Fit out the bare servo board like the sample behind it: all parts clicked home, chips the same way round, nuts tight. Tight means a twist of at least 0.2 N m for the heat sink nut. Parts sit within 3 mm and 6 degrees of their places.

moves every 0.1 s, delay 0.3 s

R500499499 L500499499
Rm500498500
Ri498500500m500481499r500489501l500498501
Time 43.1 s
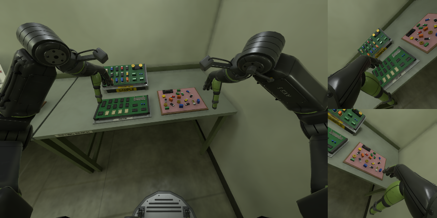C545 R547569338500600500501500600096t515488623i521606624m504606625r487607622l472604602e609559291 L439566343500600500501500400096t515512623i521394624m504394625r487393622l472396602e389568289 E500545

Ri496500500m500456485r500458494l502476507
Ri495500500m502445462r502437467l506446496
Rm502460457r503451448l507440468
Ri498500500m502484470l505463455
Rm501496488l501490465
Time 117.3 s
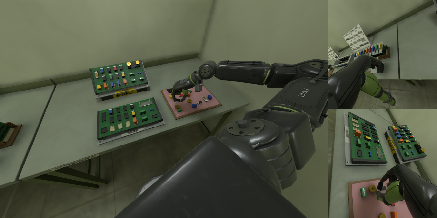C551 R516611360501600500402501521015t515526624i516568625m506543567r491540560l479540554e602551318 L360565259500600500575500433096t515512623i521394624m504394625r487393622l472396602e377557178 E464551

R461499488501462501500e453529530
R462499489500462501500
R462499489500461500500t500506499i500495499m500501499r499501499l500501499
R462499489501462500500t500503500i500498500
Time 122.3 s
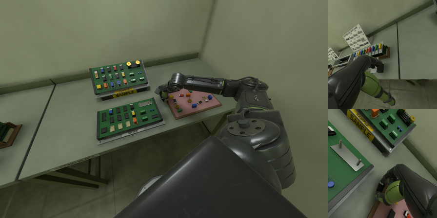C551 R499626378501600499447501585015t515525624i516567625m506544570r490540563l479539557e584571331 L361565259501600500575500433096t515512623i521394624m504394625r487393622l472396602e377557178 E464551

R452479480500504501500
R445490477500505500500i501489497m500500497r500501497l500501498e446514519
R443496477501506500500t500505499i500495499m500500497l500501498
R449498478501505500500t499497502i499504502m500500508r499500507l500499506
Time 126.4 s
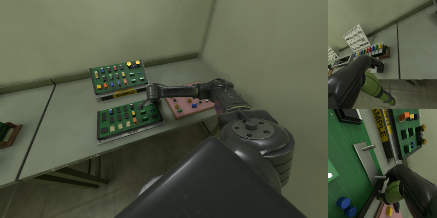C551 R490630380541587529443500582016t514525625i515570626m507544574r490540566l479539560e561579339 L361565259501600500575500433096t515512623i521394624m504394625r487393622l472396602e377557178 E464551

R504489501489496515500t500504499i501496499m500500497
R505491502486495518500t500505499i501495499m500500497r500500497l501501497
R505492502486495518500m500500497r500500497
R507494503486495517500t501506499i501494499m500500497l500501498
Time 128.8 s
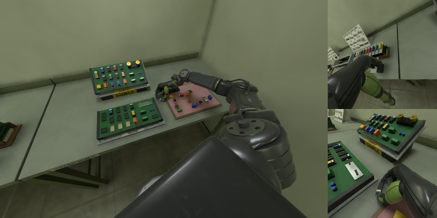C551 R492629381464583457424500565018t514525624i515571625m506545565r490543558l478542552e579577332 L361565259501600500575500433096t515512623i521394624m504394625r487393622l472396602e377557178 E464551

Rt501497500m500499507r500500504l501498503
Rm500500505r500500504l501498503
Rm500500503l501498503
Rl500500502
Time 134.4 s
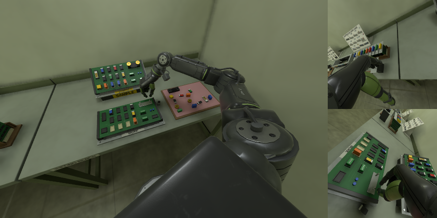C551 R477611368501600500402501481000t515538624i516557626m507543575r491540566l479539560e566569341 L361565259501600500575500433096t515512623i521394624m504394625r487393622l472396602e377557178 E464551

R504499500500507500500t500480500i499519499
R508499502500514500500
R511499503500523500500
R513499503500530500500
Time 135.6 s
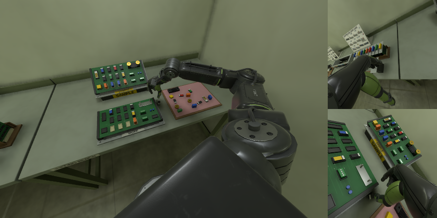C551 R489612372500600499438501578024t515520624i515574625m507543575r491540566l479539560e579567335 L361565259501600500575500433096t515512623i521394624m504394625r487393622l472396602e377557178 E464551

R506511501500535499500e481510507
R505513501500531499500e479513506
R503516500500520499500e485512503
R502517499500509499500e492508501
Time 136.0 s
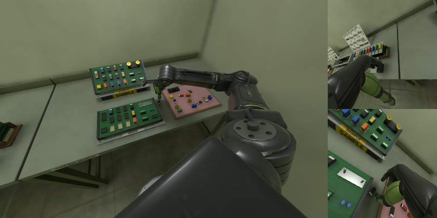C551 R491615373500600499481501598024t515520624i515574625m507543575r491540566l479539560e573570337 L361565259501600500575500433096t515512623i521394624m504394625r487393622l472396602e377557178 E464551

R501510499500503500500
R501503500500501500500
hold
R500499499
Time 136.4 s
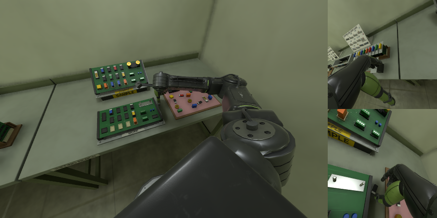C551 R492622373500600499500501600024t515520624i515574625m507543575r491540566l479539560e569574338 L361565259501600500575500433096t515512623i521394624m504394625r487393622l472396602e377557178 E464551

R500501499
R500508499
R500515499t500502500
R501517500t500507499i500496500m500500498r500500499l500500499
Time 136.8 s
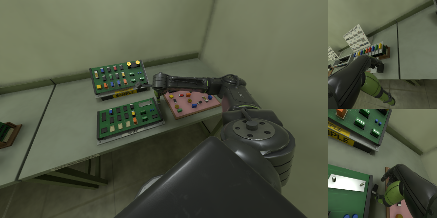C551 R492622373500600499500501600024t515520624i515574625m507543575r491540566l479539560e569574338 L361565259501600500575500433096t515512623i521394624m504394625r487393622l472396602e377557178 E464551

R501515500t500506500m499500500r499500500l500499500
R501510499i500496500l500499500
R501504500t500503500i500496500l501500500
Rt500499500i500501500
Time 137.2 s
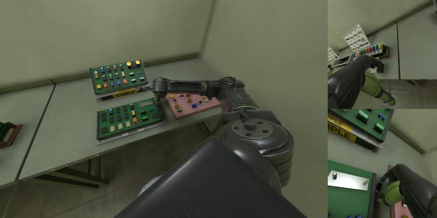C551 R492629373500600499500501600017t515525624i515571625m506543574r490540566l479539559e569577337 L361565259501600500575500433096t515512623i521394624m504394625r487393622l472396602e377557178 E464551

Rt500504499i500497500m500501499r500501499l500501499
Rt500508498i500493499m501500497r500500497l500500497
hold
R501501499t501508498i501493498m500500497r500500497l501500497
R501499498i501493499m500500497r500500497
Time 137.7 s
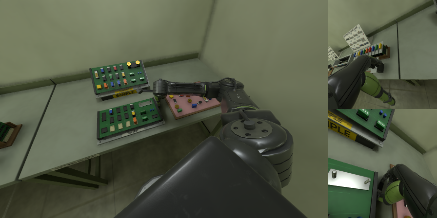C551 R492630373500600500500500600016t515525624i515570625m506543574r490540565l479539559e568577337 L361565259501600500575500433096t515512623i521394624m504394625r487393622l472396602e377557178 E464551

R501497498m500500497l501501498
R501494499t500507499i501492499m500500497r500500497l500501498
R501491500
R501489500i501492498m500500497r500501497l500500498
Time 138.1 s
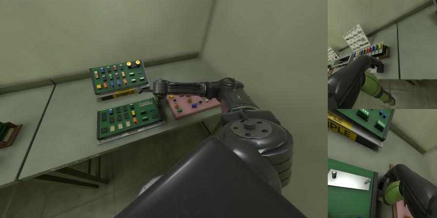C551 R492630373500600499500501600015t515527624i515570625m506543569r490540561l479539556e568577337 L361565259501600500575500433096t515512623i521394624m504394625r487393622l472396602e377557178 E464551

R501490500
R501494499t501508498m500500497r500501498l500501498
R501497499
hold
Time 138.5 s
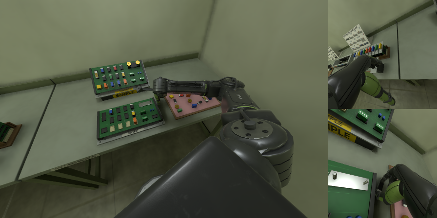C551 R492626373500600499500501600015t515526624i515569625m507543566r490540558l478540553e569576338 L361565259501600500575500433096t515512623i521394624m504394625r487393622l472396602e377557178 E464551

Rm500501499r500501499l500501499
R501498500
R500490500
R500482499500497500500m500501499r500502499
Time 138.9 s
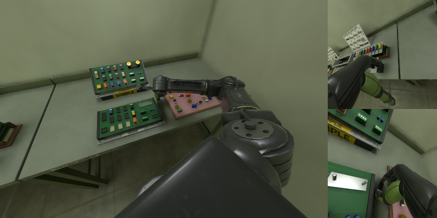C551 R492625373500600499500501600015t515526624i515569625m506544564r490541557l478541551e569576338 L361565259501600500575500433096t515512623i521394624m504394625r487393622l472396602e377557178 E464551

R500475499500486500500
R498473497500474500500
R492478492499466500500
R485485489499463500500e512487498
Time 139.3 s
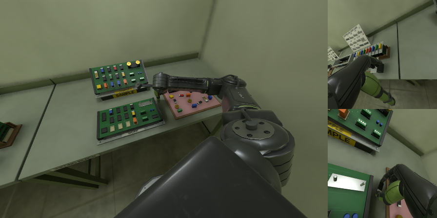C551 R492619373500600499491501600016t515526624i515569625m506545562r490543556l478542551e571573338 L361565259501600500575500433096t515512623i521394624m504394625r487393622l472396602e377557178 E464551

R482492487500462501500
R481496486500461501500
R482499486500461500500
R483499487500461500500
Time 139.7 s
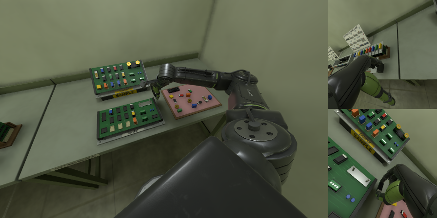C551 R486612369501600499441502580016t515526624i515569625m506545562r490543555l478542551e576568337 L361565259501600500575500433096t515512623i521394624m504394625r487393622l472396602e377557178 E464551

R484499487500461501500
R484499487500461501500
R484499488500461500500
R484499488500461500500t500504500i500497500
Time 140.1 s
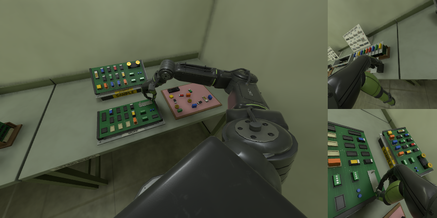C551 R478612363502600500406502533016t515527624i515569625m506545562r490543555l478542551e574568338 L361565259501600500575500433096t515512623i521394624m504394625r487393622l472396602e377557178 E464551

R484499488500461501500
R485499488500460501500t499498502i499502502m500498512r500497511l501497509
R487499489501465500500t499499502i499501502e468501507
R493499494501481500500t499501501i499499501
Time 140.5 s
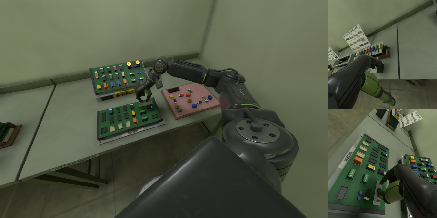C551 R470612357501600501405502468003t516535623i516561624m506545563r490543556l478542551e563570341 L361565259501600500575500433096t515512623i521394624m504394625r487393622l472396602e377557178 E464551

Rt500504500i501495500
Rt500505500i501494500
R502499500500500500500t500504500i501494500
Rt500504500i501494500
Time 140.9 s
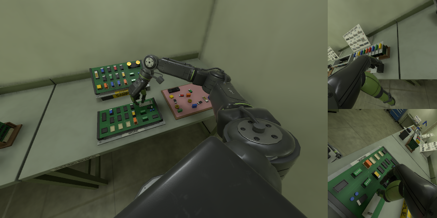C551 R467612355501600502416502446002t515535624i515561626m507543574r490540566l479539560e554571343 L361565259501600500575500433096t515512623i521394624m504394625r487393622l472396602e378557178 E464551

R501499500500501500500t500494500i500502500
R507497500500506500500t500480500i499519499
R513496500500511500500
R516496501500514501500
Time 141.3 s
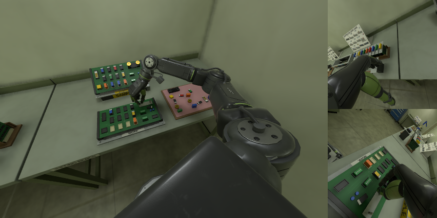C551 R467612355501600502416502446000t515538624i517555626m506543574r490540566l479539560e554571343 L361565259501600500575500433096t515512623i521394624m504394625r487393622l472396602e377557178 E464551

R516498501499516501500
R516500501499517500500t500499500
R515502501499516500500
R513506501499514500500
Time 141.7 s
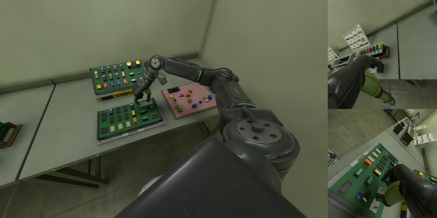C551 R473611356501600501407501464024t515520624i515574625m506543574r490540566l479539560e564570341 L361565259501600500575500433096t515512623i521394624m504394625r487393622l472396602e377557178 E464551

R511509501500511500500
R507507500500506500500
hold
hold
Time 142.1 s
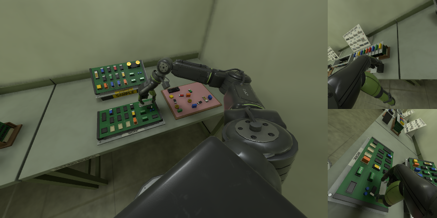C551 R478613356501600500401501485024t515519624i515574625m506543574r490540566l479539560e572569338 L361565259501600500575500433096t515512623i521394624m504394625r487393622l472396602e377557178 E464551

hold
hold
R500508500500501501500
R499516500500502501500t500501500
R500519500t500506499i500497500m500500499r500500499l500500499
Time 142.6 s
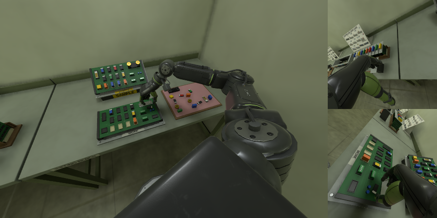C551 R479614356501600500401501486024t515519624i515574625m506543574r490540566l479539560e573569338 L361565259501600500575500433096t515512623i521394624m504394625r487393622l472396602e377557178 E464551

R501517500t500505500m500501500l501500500
R501511500t500504500i500497500l501500500
R500504499t500503500i500497500m500500501
R501503499t499504500i499497500
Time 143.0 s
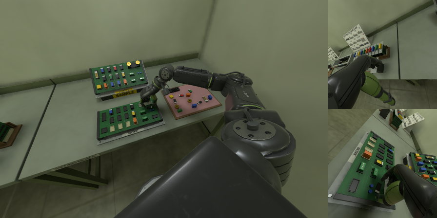C551 R478623357500600500401500488019t515524624i516572625m506544574r490540566l479539559e573572337 L361565259501600500575500433096t515512623i521394624m504394625r487393622l472396602e377557178 E464551

Ri499497500
Rt500505500i500496500
R501503500t500506500i500496500
R501502500t500503499i500499500
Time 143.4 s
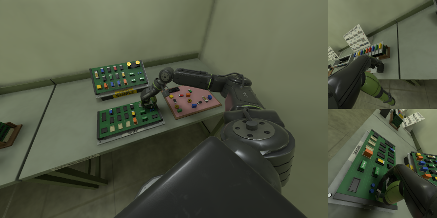C551 R478622357500600500401500488017t515524625i515570625m507543574r490540566l479539560e572572338 L361565259501600500575500433096t515512623i521394624m504394625r487393622l472396602e377557178 E464551

R501495500500497500500t500507498i501495499m500500498r500500499l500500499
R500488499500492500500t500510497i501492498m500500497r500500497l500500497
R494482496500481500500m500500497
R487482492500470500500i501491498m500500497r500500497l501500497e472498511
R481488490501464500500m500500497r500500497
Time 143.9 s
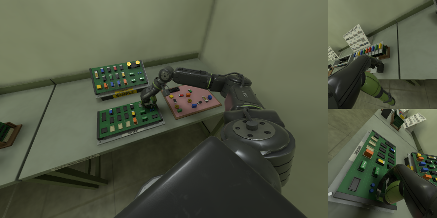C551 R478620357501600500402501483015t515526624i515569625m507543573r490540564l479539558e572572338 L361565259501600500575500433096t515512623i521394624m504394625r487393622l472396602e377557178 E464551

R479495489501462500500m500500497l500500498
R478498488500461500500m500500497r500500497l500500498
R479499488500461501500
R480499489501461501500m500500497r500501497l500501498
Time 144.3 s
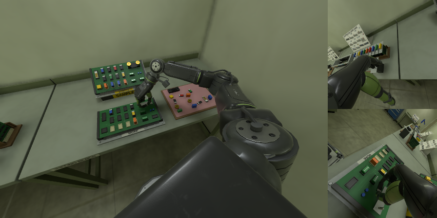C551 R471616353501600501423501437015t515527624i515569625m507543569r490540561l479539555e556572342 L361565259501600500575500433096t515512623i521394624m504394625r487393622l472396602e377557178 E464551

R480499489501462500500
R479499488501462500500m500500497l500501498e445490496
R478499488501462501500m500501498r499501499
R476500488500463501500
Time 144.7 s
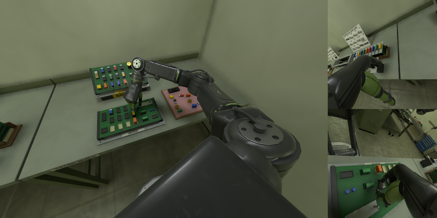C551 R461616348499600501471501404015t515527624i515569625m507543565r491541558l479540553e533572343 L361565259501600500575500433096t515512623i521394624m504394625r487393622l472396602e377557178 E464551

R477502487500467500500e448485485
R483506490501478500500t501508499m500501499r500501499l500501499e465486488
R491509495501490501500e482496492
R497507498e491500496
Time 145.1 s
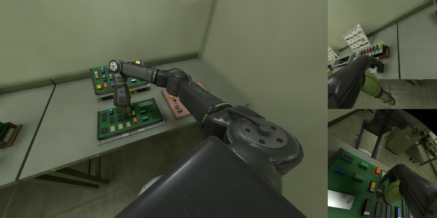C551 R450617342498600501530501404015t515527624i515569625m507544563r490542557l479541551e510567339 L361565259501600500575500433096t515512623i521394624m504394625r487393622l472396602e378557178 E464551

hold
hold
hold
R500500500500500500500
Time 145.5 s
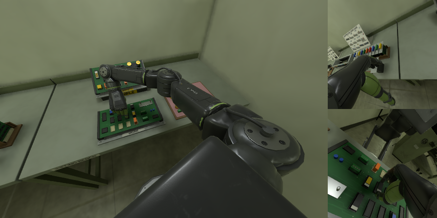C551 R448619341498600501534502406016t515526625i515569625m507545563r490542556l478541551e505566337 L361565259501600500575500433096t515512623i521394624m504394625r487393622l472396602e378557178 E464551

R500501500499500499500
R500503500
R501505500
R502505500
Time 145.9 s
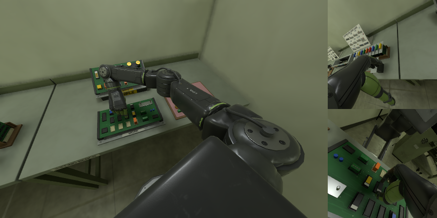C551 R447620341498600500534501406016t515526625i515569625m507545563r490542556l478541551e504566336 L361565259501600500575500433096t515512623i521394624m504394625r487393622l472396602e378557178 E464551

R502505499
R501505499
R501506500
R501507500
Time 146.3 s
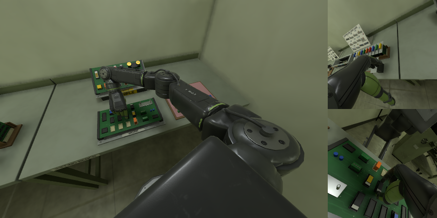C551 R447622341498600500534500406016t515526625i515569625m507545563r490542556l478541551e503567336 L361565259501600500575500433096t515512623i521394624m504394625r487393622l472396602e378557178 E464551

hold
R501502500
R501497500
R501497500
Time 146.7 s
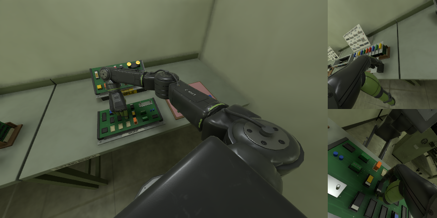C551 R447622342498600500534500406016t516526625i515569625m507545563r490542556l478541551e503567336 L361565259501600500575500433096t515512623i521394624m504394625r487393622l472396602e377557178 E464551

R501497500
hold
hold
R501498499t500506499i501494499r500501500
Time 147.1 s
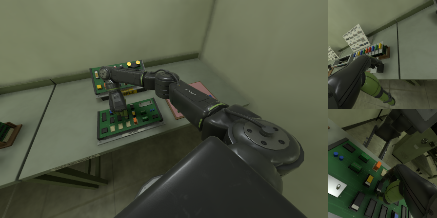C551 R447622341499600500534500406016t516527625i515569625m507545563r490542556l478541551e503567335 L361565259501600500575500433096t515512623i521394624m504394625r487393622l472396602e378557178 E464551

R501499499t500502500i500498500r500501500
Rt500499500i500501500r500499500
R501496500t500497500i500503500r500499500
R502487500500501500500t500496500i500504500
R506478501500503500500t500500499i500499500e508487507
R524476505500509500500t500497500i500500499m500499505r500498502l500499503e532488518
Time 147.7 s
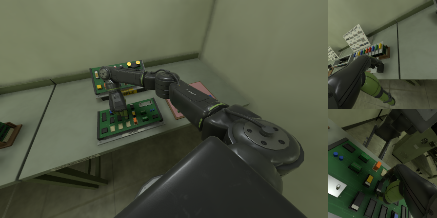C551 R447621341498600500534501406018t516525625i515571625m507545563r490542556l478541551e503567335 L361565259501600500575500433096t515512623i521394624m504394625r487393622l472396602e378557178 E464551

R544480508500516500500i500499500m500499506r500499506
R556488511500522500500i500501500m500500506r500499506l501498506
R559494512499526500500m500500506l501499503
R559498511499529500500m500499505r500500502l500500502e578502505
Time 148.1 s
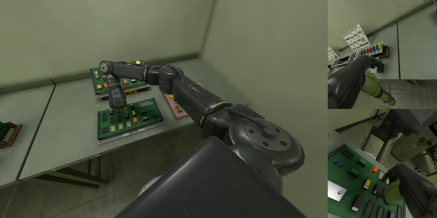C551 R454613343499600501525501403020t515523625i515572625m507544565r490541557l478541552e519563343 L361565259501600500575500433096t515512623i521394624m504394625r487393622l472396602e378557178 E464551

R558499511499531499500r500500502l500500502e577498497
R558500511499532499500m499500502r500500502e573497490
R557499511500532500500r500500502e573493482
R557499511500532500500m500500501r500500502l500500502
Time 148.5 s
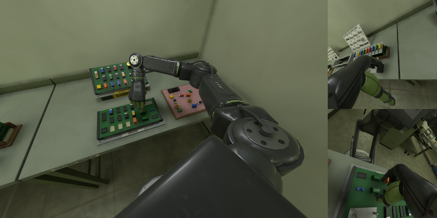C551 R478611348499600501485501401022t515521625i515573625m507544573r490540563l478540556e552564345 L361565259501600500575500433096t515512623i521394624m504394625r487393622l472396602e377557177 E464551

R557499511499532500500
R556500511499531500500
R556500512500530499500
R557499512500529499500
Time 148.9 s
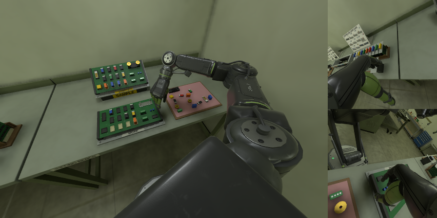C551 R503611353500600501440501420022t515521625i515573625m506543574r490540566l478539559e582560334 L361565259501600500575500433096t515512623i521394624m504394625r487393622l472396602e377557178 E464551

R557500511500528500500
R555505510500525500500
R551510510500520500500
R534515507500513500500
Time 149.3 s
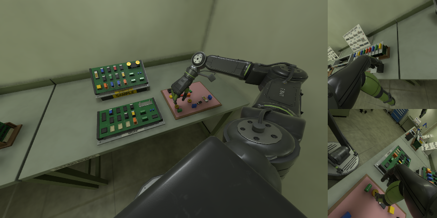C551 R528611358501600501410501456022t515521625i515573625m506543574r490540566l478539559e602551318 L360565259501600500575500433096t515512623i521394624m504394625r487393622l472396602e377557178 E464551

R516518503500507500500
R505513501
hold
hold
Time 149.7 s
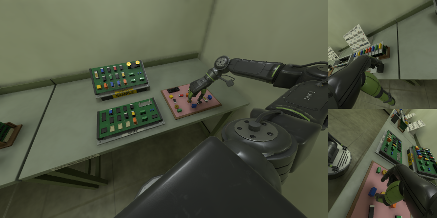C551 R547617362500600500402500482022t515521625i515573625m506543574r490540566l478539559e607547310 L360565259500600500575500433096t515512623i521394624m504394625r487393622l472396602e377557178 E464551

hold
hold
hold
R498499499
hold
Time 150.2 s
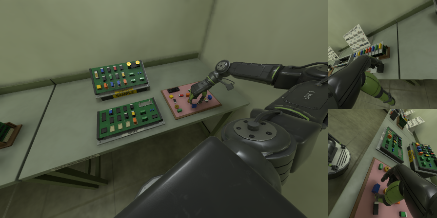C551 R547619362500600500402500482022t515521625i515573625m506543574r490540566l478539559e607547310 L360565259500600500575500433096t515512623i521394624m504394625r487393622l472396602e377557178 E464551

hold
hold
R500505500
R501511500500501500500t500502499
